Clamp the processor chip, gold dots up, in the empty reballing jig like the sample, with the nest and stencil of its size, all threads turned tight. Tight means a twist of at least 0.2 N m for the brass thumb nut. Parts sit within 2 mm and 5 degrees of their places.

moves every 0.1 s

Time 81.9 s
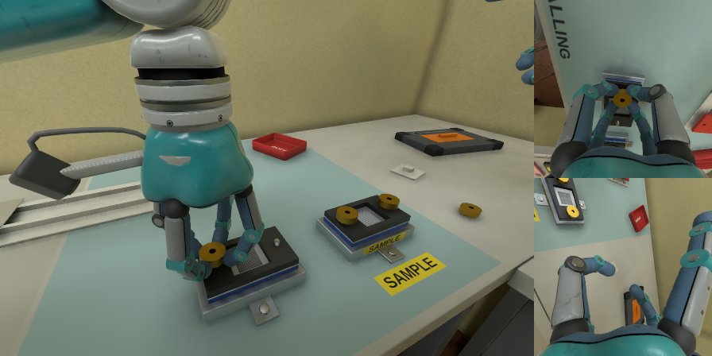C530 R573506326443564551548477584031t500477612i596500608m500522611r405500610e645451242 L486542291500600500402500520021t500516623i517500622m500482623r483500622e415497282 E494529

L500502499t500494497i493502497r505502498
L500498499t500492496i491502496m500511495r507502497
Li491502496r507502497
Li491502496r507502497
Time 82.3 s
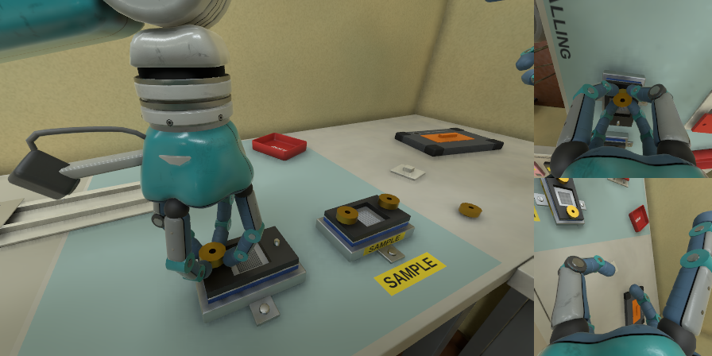C530 R573506326443564551548477584031t500477612i596500608m500522611r405500610e645451242 L486542290500600499402500520020t500516623i517500622m500482623r483500622e415497282 E494529

Li491502496r507502497
Li491502497r507502497
Li491502497r507502497
Lt500494497i493502497m500508496r505502498
L499498500i493502497r505502498
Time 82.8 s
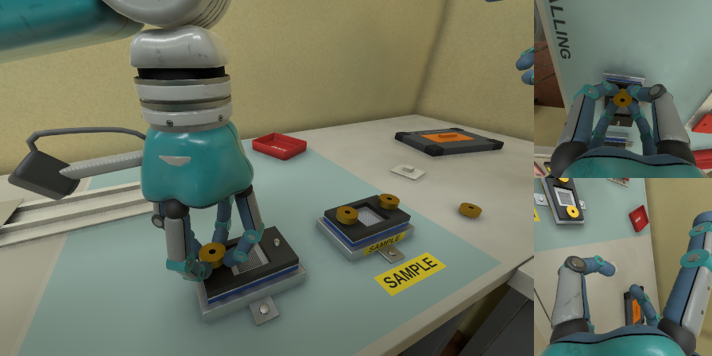C530 R573506326443564551548477584031t500477612i596500608m500522611r405500610e645451242 L486542290500600499402500520021t500516623i517500622m500482623r483500622e415497282 E494529

L498498500i493502497r505502498
Li493502497r505502498
Li493502497r505502498
Li493502497m500508497r505502498
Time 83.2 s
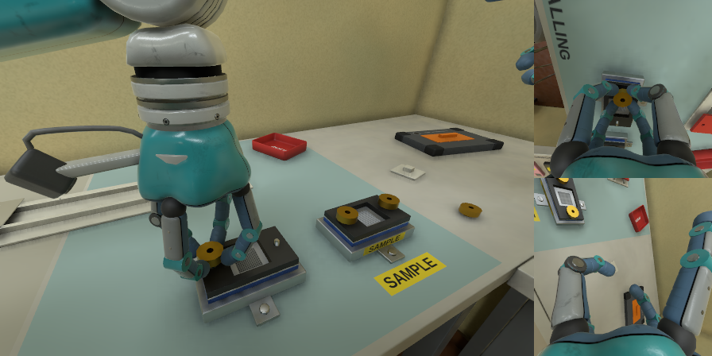C530 R573506326443564551548477584031t500477612i596500608m500522611r405500610e645451242 L486541291500600500402500520021t500516623i517500622m500482622r483500622e415497282 E494529

Li493502497r505502498
Li493502497r505502498
Li493502497r505502498
Li493502497r505502498
L501500499i493502497r505502498
L501501499i493502497r505502498
